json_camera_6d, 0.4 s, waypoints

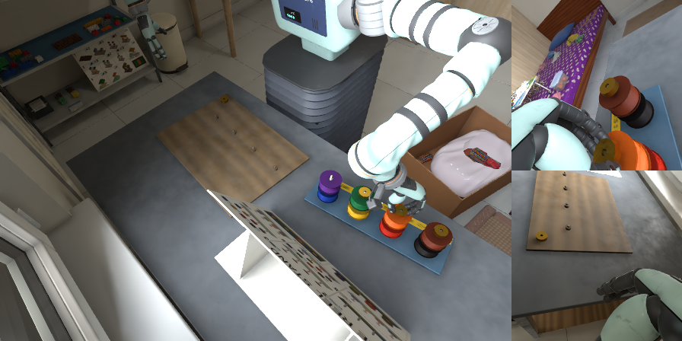R -319 -439 1111, 36 26 90, 5 96 -29, 81, tips 13 -10 103, 18 89 104, 3 90 105. L 330 88 725, 7 60 80, -100 0 9, 19, tips 14 -23 104, 20 -56 105, 4 -53 104. Base. Camera 1500, -7 -60 -80
{"right": {"position": [-0.319, -0.439, 1.111], "rotation": [0.930, -0.149, -0.336, 0.047, 0.955, -0.293], "gripper": 0.081, "thumb": [0.013, -0.010, 0.103], "index": [0.018, 0.089, 0.104], "middle": [0.003, 0.090, 0.105]}, "left": {"position": [0.330, 0.088, 0.725], "rotation": [-0.055, 0.798, -0.600, -0.996, -0.001, 0.089], "gripper": 0.019, "thumb": [0.014, -0.023, 0.104], "index": [0.020, -0.056, 0.105], "middle": [0.004, -0.053, 0.104]}, "base": [0.000, 0.000, 0.000]}

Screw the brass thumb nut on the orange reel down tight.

{"right": {"position": [-0.320, -0.439, 1.111], "rotation": [0.930, -0.149, -0.336, 0.047, 0.955, -0.293], "gripper": 0.081, "thumb": [0.013, -0.010, 0.103], "index": [0.018, 0.089, 0.104], "middle": [0.003, 0.090, 0.105]}, "left": {"position": [0.330, 0.088, 0.723], "rotation": [-0.330, 0.767, -0.550, -0.941, -0.223, 0.253], "gripper": 0.004, "thumb": [0.014, -0.046, 0.095], "index": [0.018, -0.042, 0.101], "middle": [0.004, -0.044, 0.100]}, "base": [0.000, 0.000, 0.000]}
